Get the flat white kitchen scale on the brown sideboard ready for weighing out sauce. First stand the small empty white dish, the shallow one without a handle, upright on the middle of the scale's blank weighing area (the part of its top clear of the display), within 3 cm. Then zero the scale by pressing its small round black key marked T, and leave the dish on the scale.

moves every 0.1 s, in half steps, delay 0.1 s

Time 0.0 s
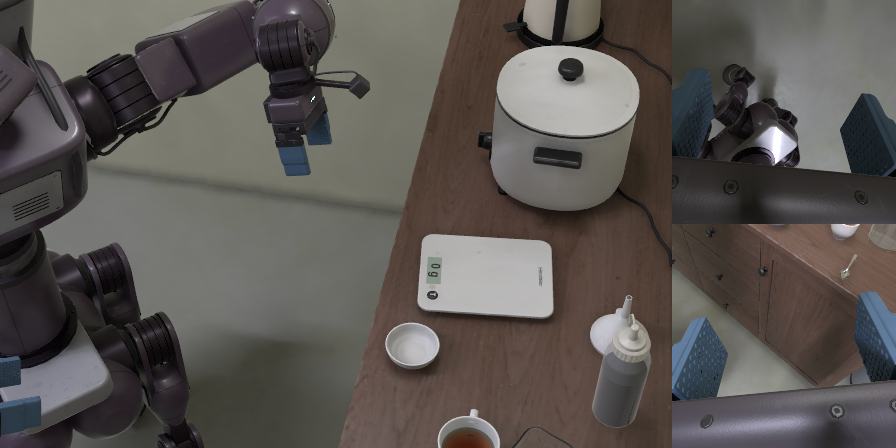C546 R396785461587528541548470418094e298835452 L484786567517594469470475408094e475781660

hold
L515510486497500498500
L536526464493500493500
L560546439491502489500
L575562421490504483500
L581574412490508476500
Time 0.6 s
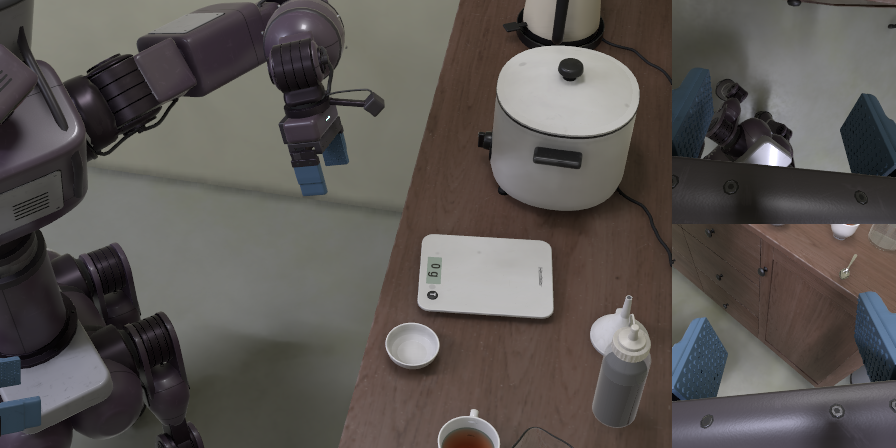C546 R396785461587528541548470418094e298835452 L492792559522591465468473409094e477780657

L580582410490510472500
L574588412495514468500e544458445
L568592413499516463500e549440434
L557586423501520462500
L544576435502522465500
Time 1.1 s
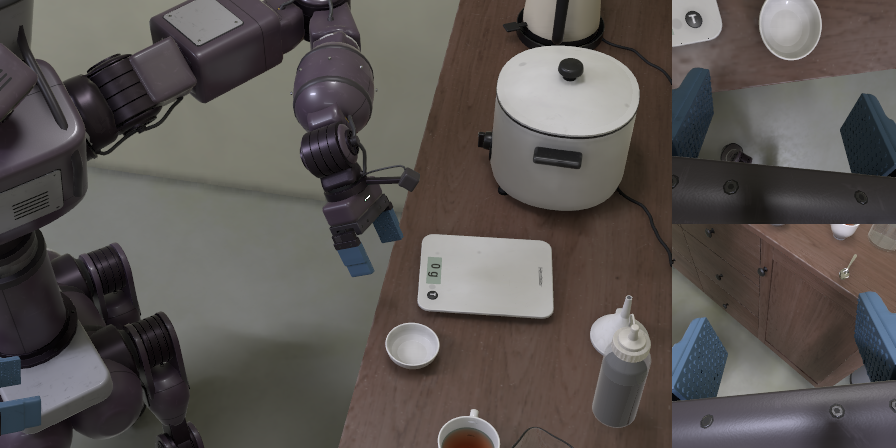C546 R396785461587528541548470418094e298834453 L512816535542580458450482416094e490767641

L533568445502522468500
L524558454503520471500e530406399
L520544467505516475500e517388389
L513534477505514482500e506390384
L506520487502510489500e497428418
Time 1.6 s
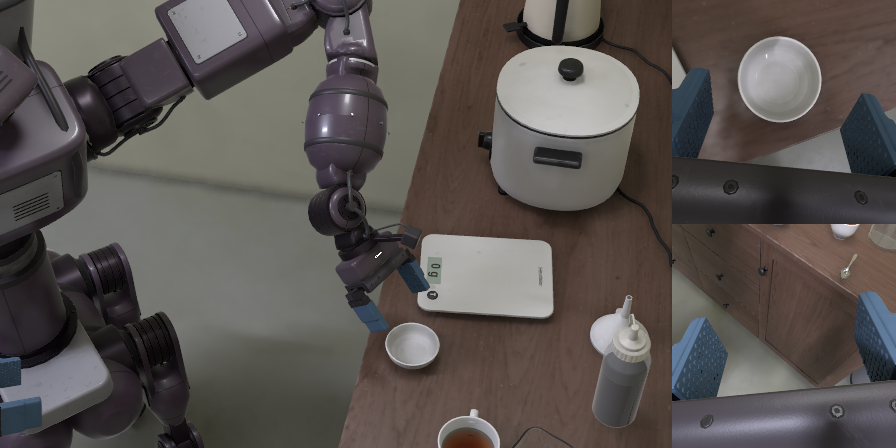C546 R396785461587528541548470418094e298835452 L518829525552571453434499425094e496744616

L501508496e497468462
Le500496493
hold
hold
hold
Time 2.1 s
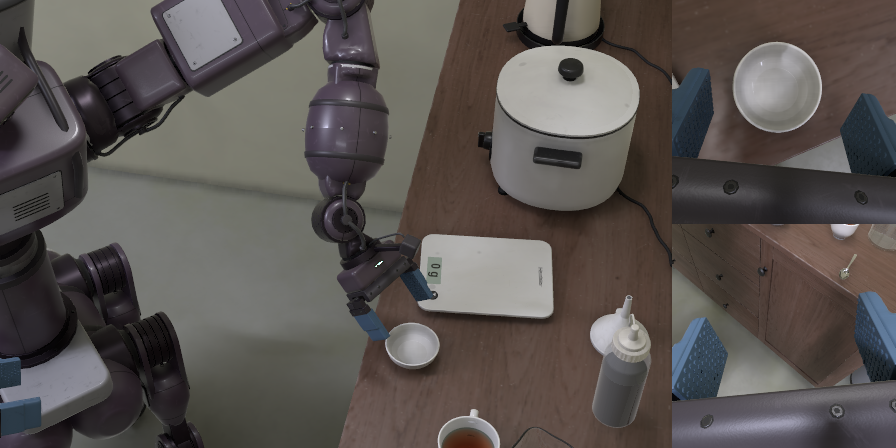C546 R396785461587528541548470418094e298835452 L518830524552570452433500426094e496740611

hold
hold
L501500503
hold
hold
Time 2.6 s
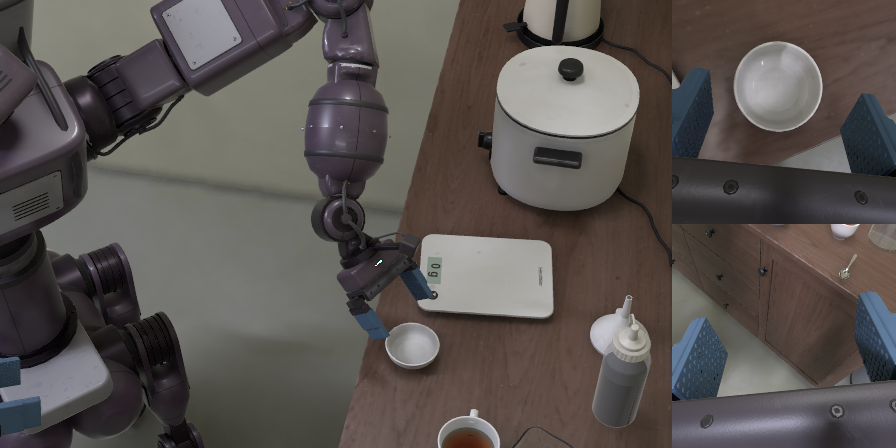C546 R396785461587528541548470418094e298835452 L518831524552570452433500426094e496740611

hold
L506512494
L512526489
L516540484
L517546482
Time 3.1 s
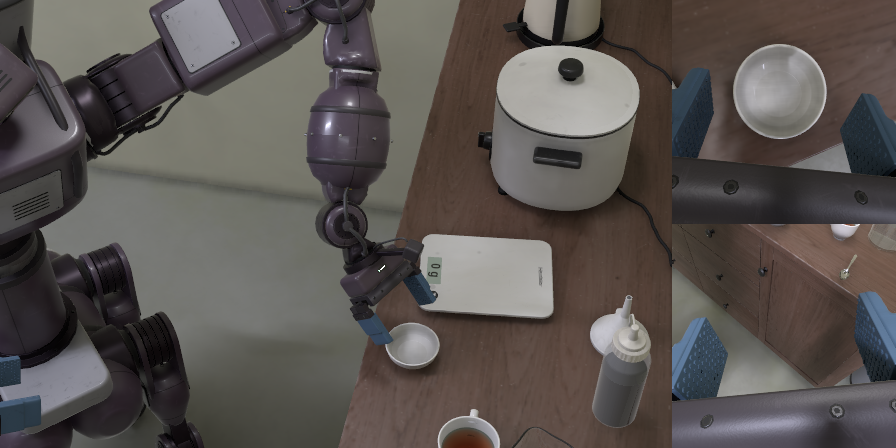C546 R396785461587528541548470418094e298835452 L520834523552571452433500426094e496738607

L518544483
L517538485
L513526487
L509518490
hold
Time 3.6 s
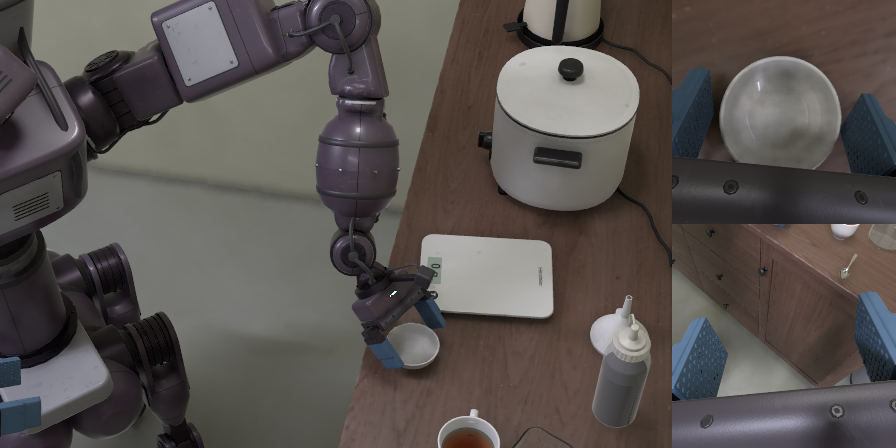C546 R396785461587528541548470418094e298835452 L524843519552571452433500426094e498740593

L501504498
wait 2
L500500500501500498460
L500500500501500498460
L500500500500500500460
hold
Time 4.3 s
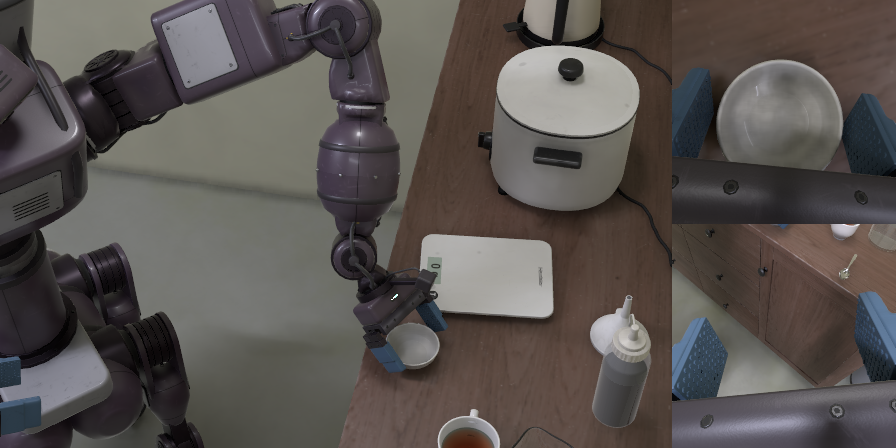C546 R396785461587528541548470418094e298835452 L524844519553571453433500426090e498740591

L500500500500500500460
L500500500500500500490
L503488502500498500490
L509466508500496500490
L521444522500490500500e494482559
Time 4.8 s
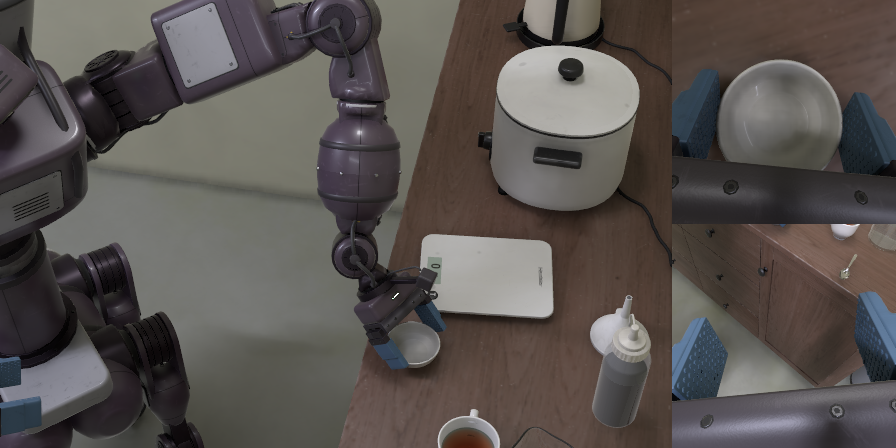C546 R396785461587528541548470418094e298835452 L525843519553571453433500425084e498740591

L540436544500486500500e496504606
L556444560502484501500e499544641
L567460572502484501500e495584651
L572476573502484501500e490608640
L577486576500482500500
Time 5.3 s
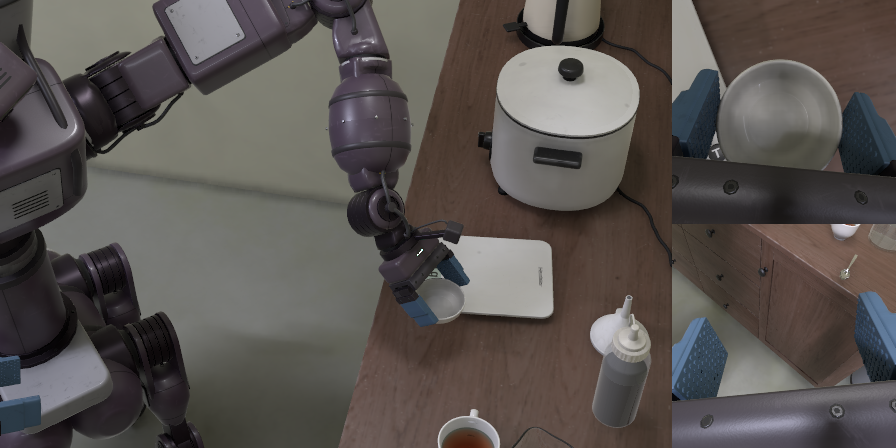C546 R396785461587528541548470418094e298835452 L539829534559571461444501417084e496751625

L577494579498482499500
L580506585501482498500
L577518576501484498500
L566530566500484500500
L549534552498488499500
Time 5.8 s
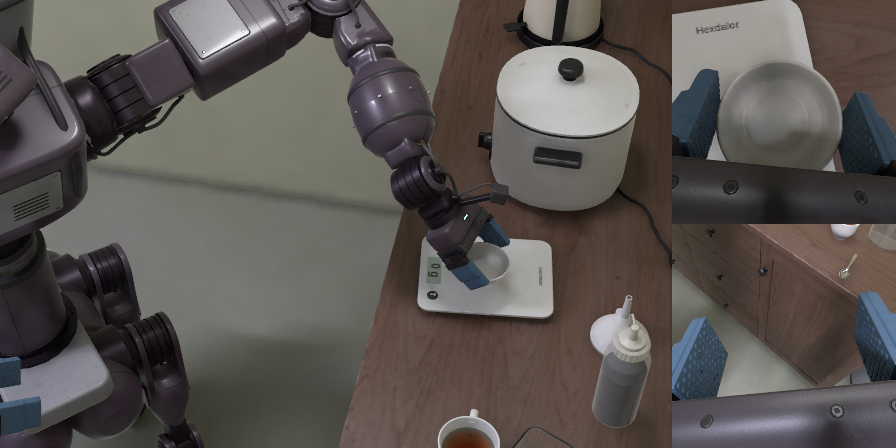C546 R396785461587528541548470418094e298835452 L558832553564571470457500410084e492763637

L528534531499490497500
L513530513
L505516503
hold
hold
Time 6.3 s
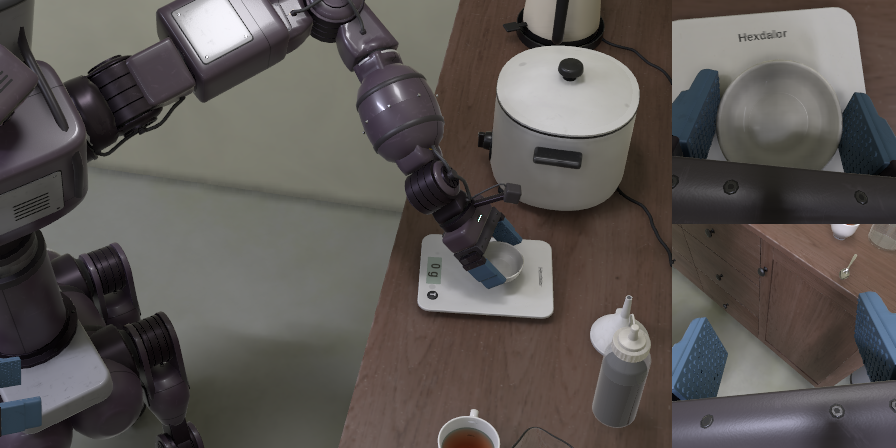C546 R396785461587528541548470418094e298835452 L562837558566570473461500408084e493764636

hold
hold
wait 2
L498500496
hold
hold
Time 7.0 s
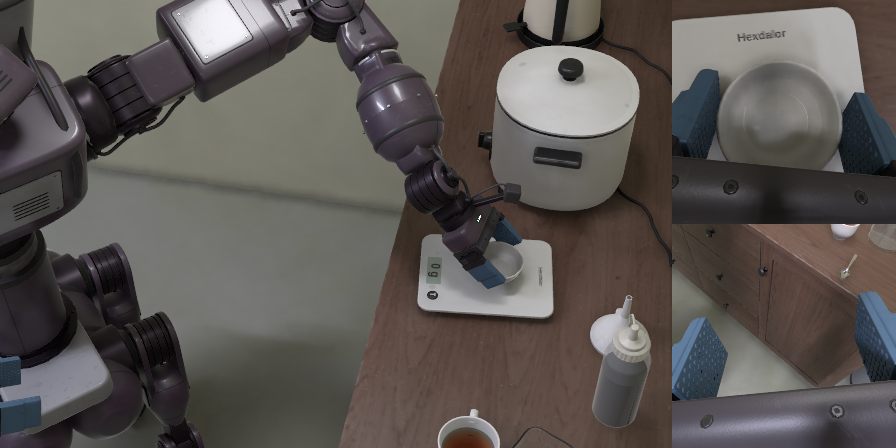C546 R396785461587528541548470418094e298835452 L562837557566570473461500408084e493764636

L500500500
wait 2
L500504500
L500508500
L500510500
L500508500500498500500
L500508500
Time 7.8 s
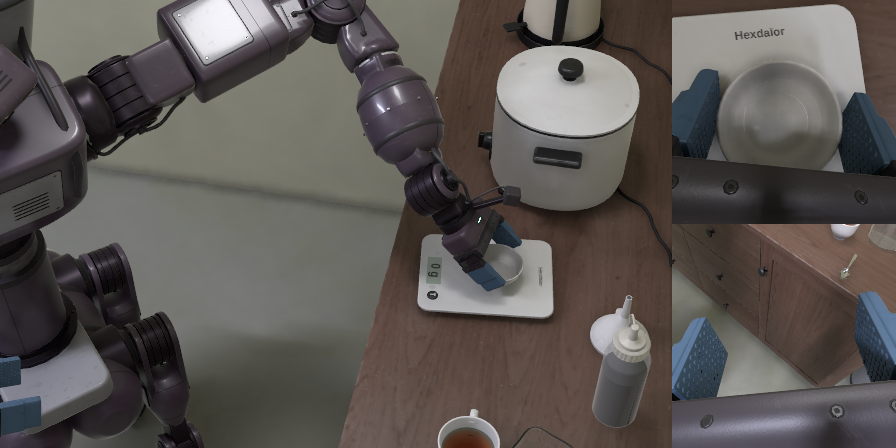C546 R396785461587528541548470418094e298835452 L562839557566570473461500408084e493765635

L500508500
L500500500
hold
hold
hold
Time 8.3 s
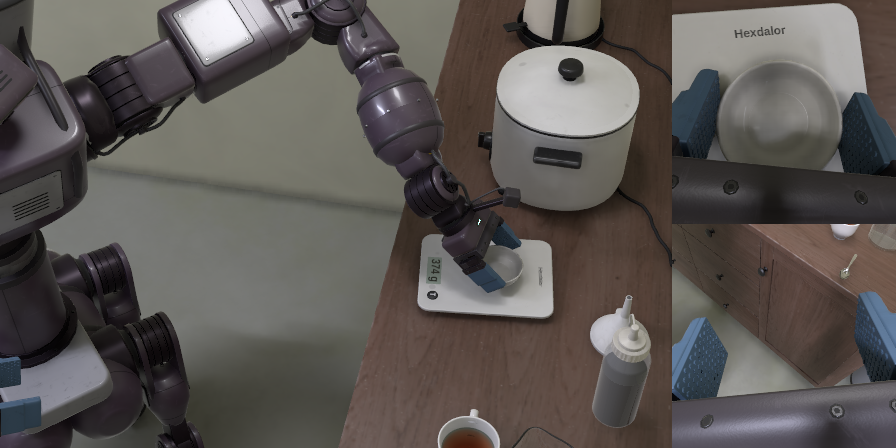C546 R396785461587528541548470418094e298835452 L562839557566570473462500408084e493765635

hold
hold
L500500500500500500510
hold
hold
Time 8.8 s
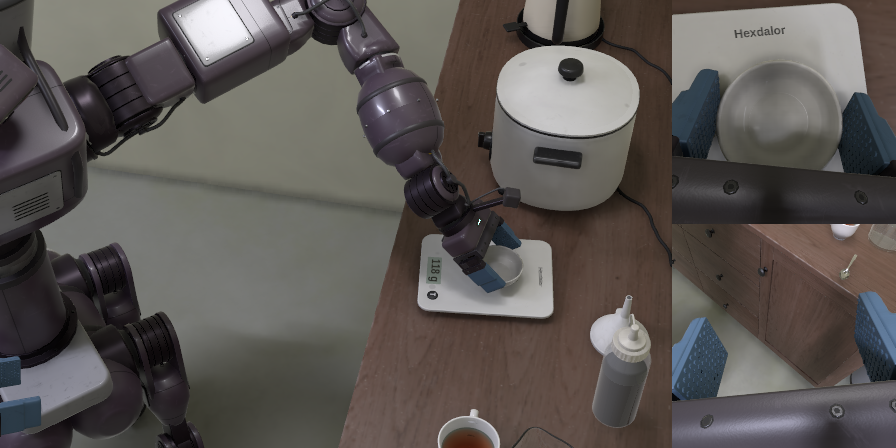C546 R396785461587528541548470418094e298835452 L562839557566570473462500408084e493765635

hold
hold
hold
hold
L492488504500502500500
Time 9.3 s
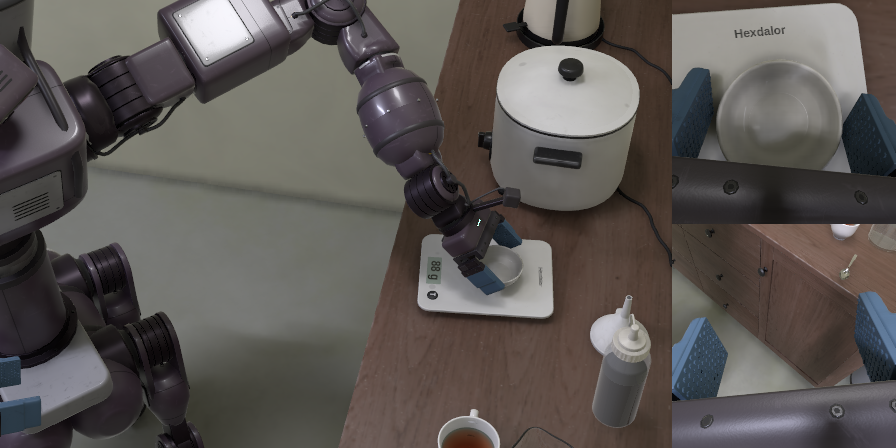C546 R396785461587528541548470418094e298835452 L562839557566570473462500408094e493765635

L483470508500504500500
L464454507499506502500
L448446501501508503500
L434458484502510501500
L423480465500510500500
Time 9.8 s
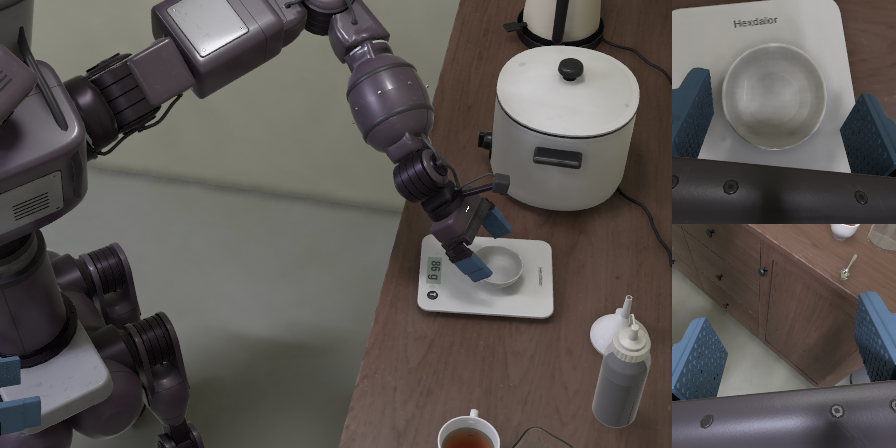C546 R396785461587528541548470418094e298835452 L554830558564571470457500410094e488764644

L417504451500508500500
L420520451500508500500
L438526460500508500500
L462530477499506502500
L483522489
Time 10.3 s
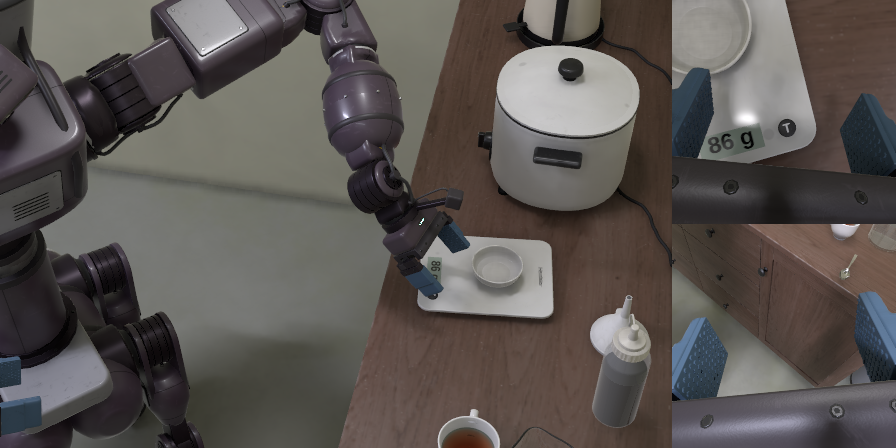C546 R396785461587528541548470418094e298835452 L537832548562571466452500412094e490764641

L493512496
hold
hold
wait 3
L502502501
hold
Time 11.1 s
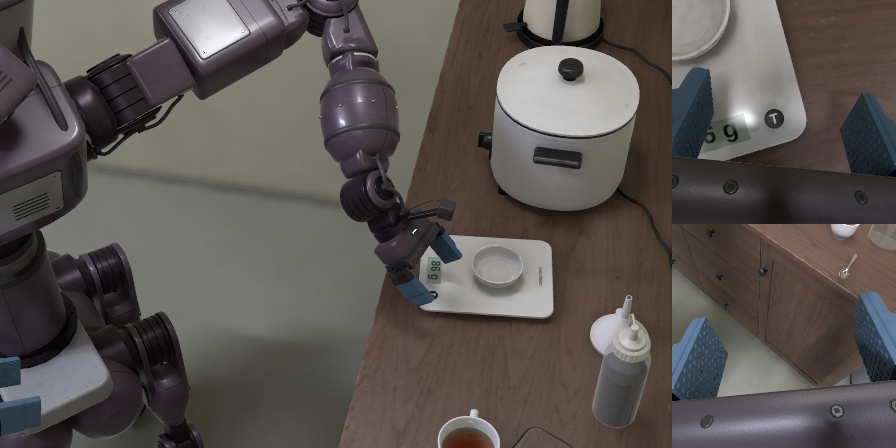C546 R396785461587528541548470418094e298835452 L534835547561571465450500413094e491764639

hold
hold
L500500500500500500460
L500504500500500500460
L500508500500500500460
L500512500
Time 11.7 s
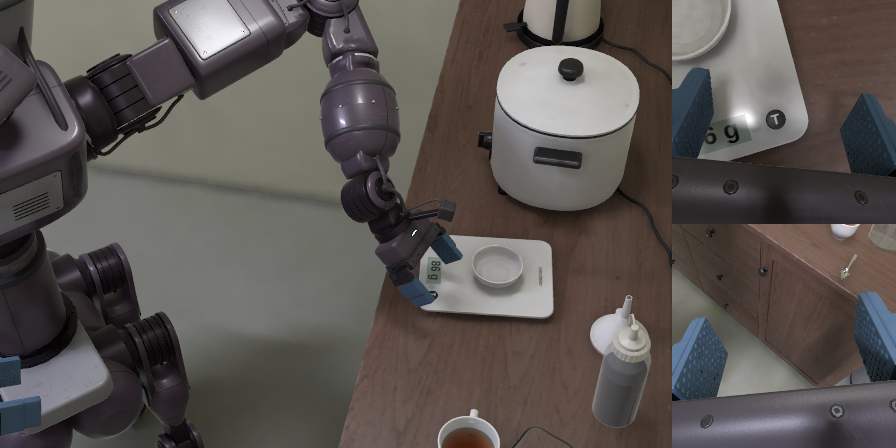C546 R396785461587528541548470418094e298835452 L535835547561571465450500413094e491764639

L500512500
L500512500500502500460
L500510500500500500460
L500512500500500500460
L500510500500500500460
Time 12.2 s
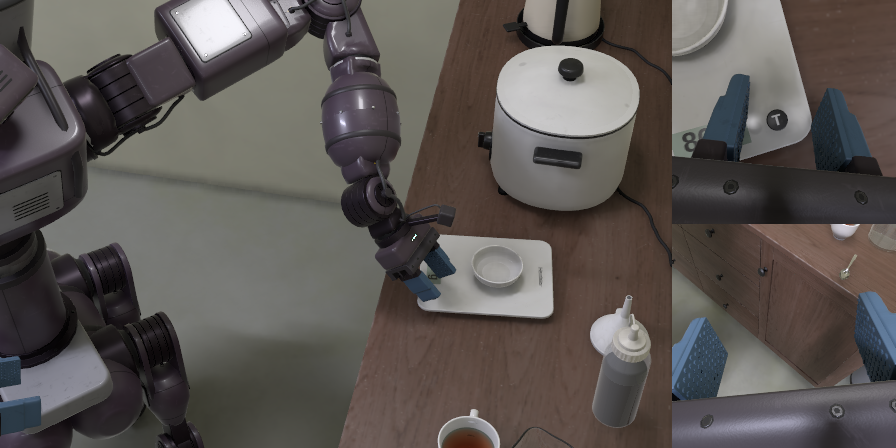C546 R396785461587528541548470418094e298835452 L535838547561571465450500413033e492764637

L500512500500500500467
L502510501
L500510500
L500508500
L500508500
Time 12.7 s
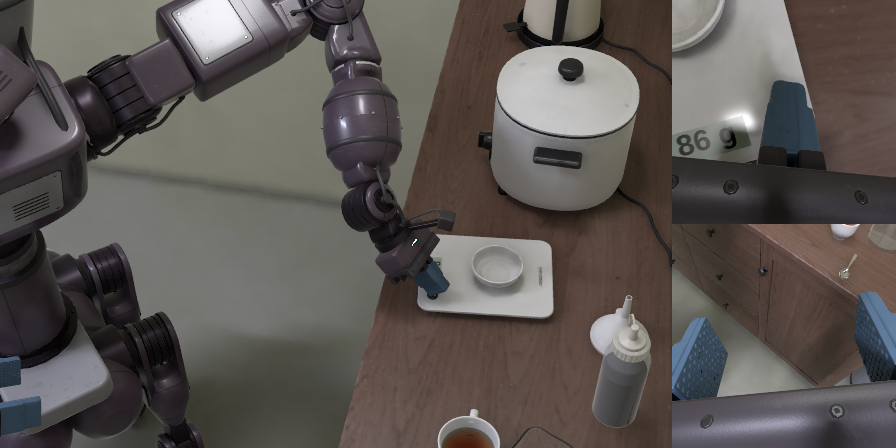C546 R396785461587528541548470418094e298835452 L535841547561571465450500413000e493764636

L500506500
L500508500
L500508500
L500508500
L500500500
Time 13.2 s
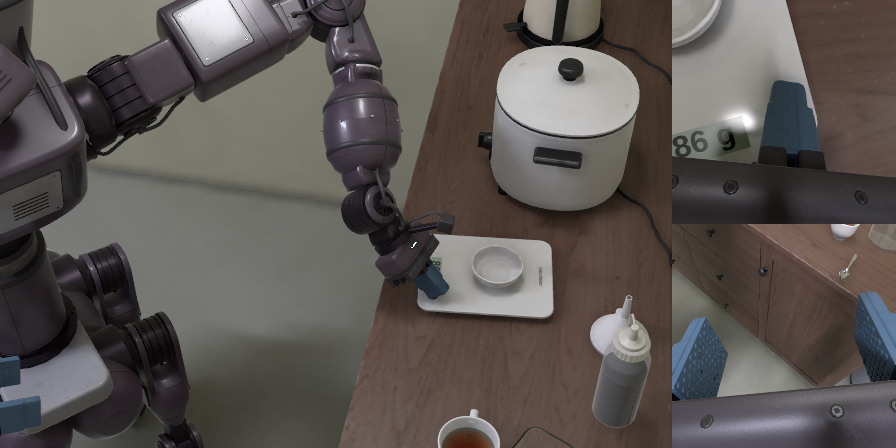C546 R396785462587528541548470418094e298835452 L535842547561571465450500413000e493764636

hold
hold
hold
hold
hold
L500484500
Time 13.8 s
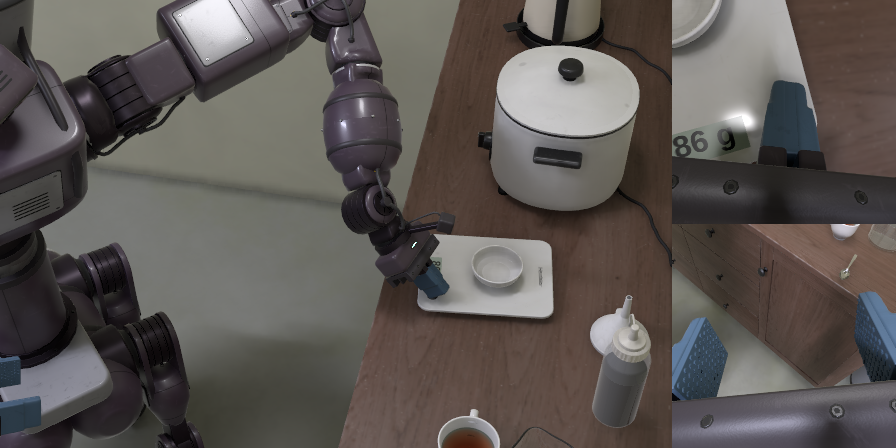C546 R396785461587528541548470418094e298835452 L535842547561571465450500413000e493764636

L499470502
L499472502
hold
hold
hold
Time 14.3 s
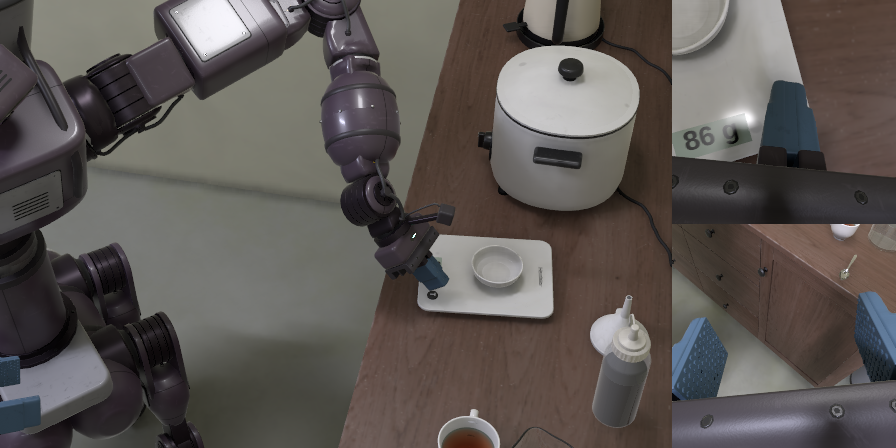C546 R396785462587528541548470418094e298835452 L534838547561571465450500413000e492763638

hold
L487482508500500500540
L473464515500500500540
L460448524500500500540
L456442526500500500540
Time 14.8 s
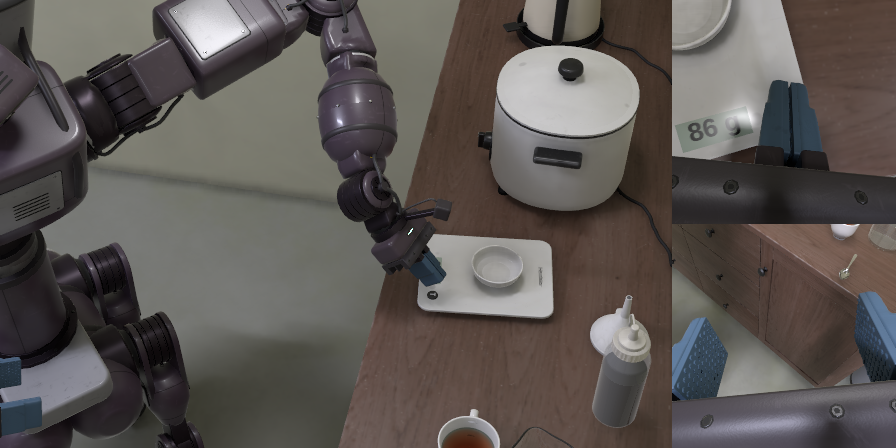C546 R396785461587528541548470418094e298835452 L532834548561571465450500413007e489764642

L453440526500500500540
L456442526500500500540
L464452521501500498540
L474466514500500500529
L486482507
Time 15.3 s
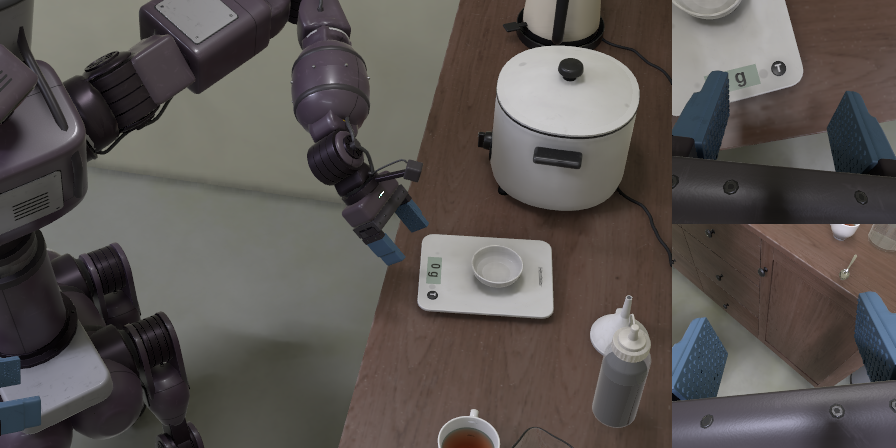C546 R396785462587528541548470418094e298835452 L520819555561571465450500413087e479768655

L496494502500500500500
L500500500
hold
hold
hold
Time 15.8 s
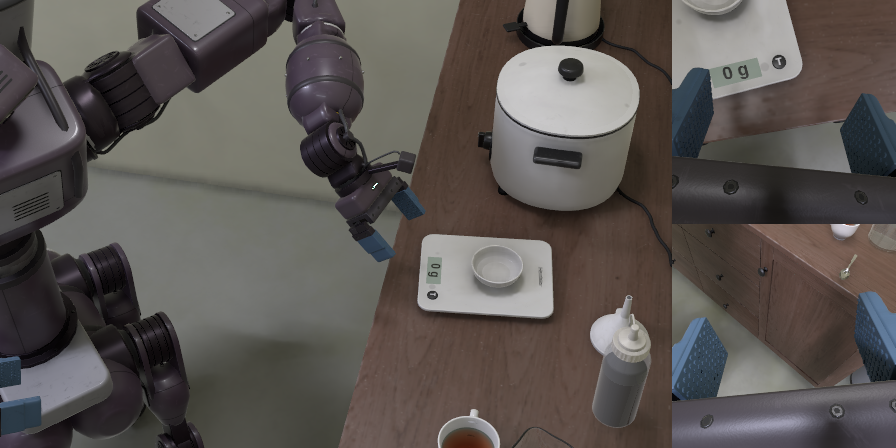C546 R396785461587528541548470418094e298835452 L519818556561571465450500413094e479768656

hold
hold
hold
hold
hold
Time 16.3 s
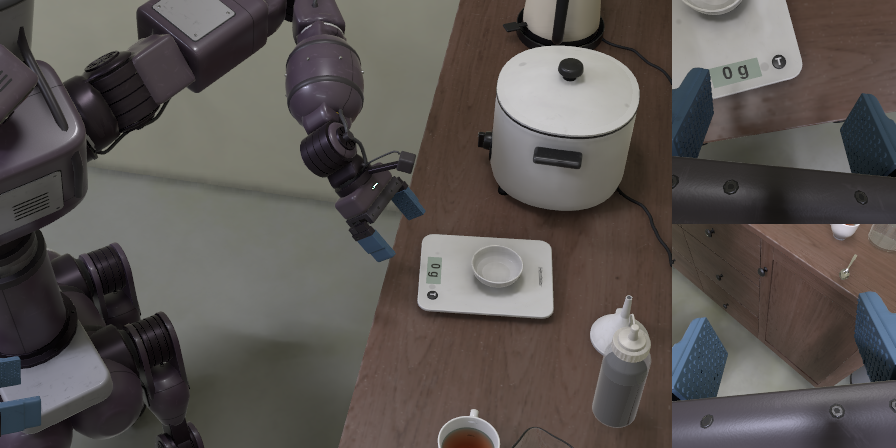C546 R396785461587528541548470418094e298835452 L519818556561571465450500413094e479768656

hold
hold
hold
hold
hold
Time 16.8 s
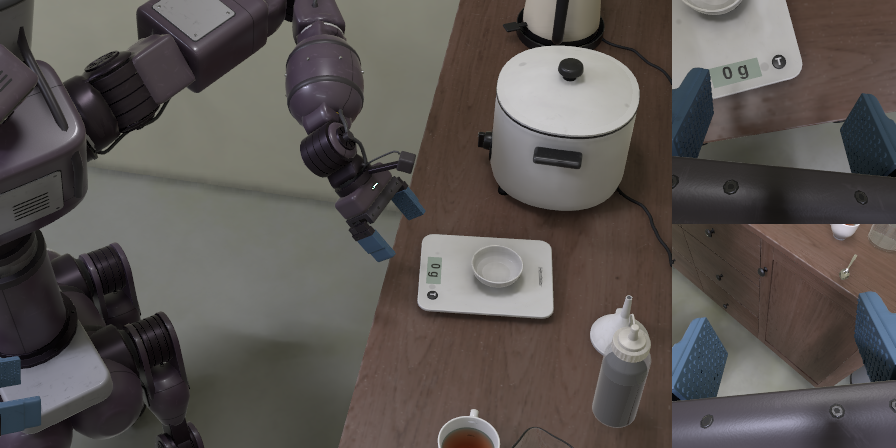C546 R396785461587528541548470418094e298835452 L519818556561571465450500413094e479768656

done
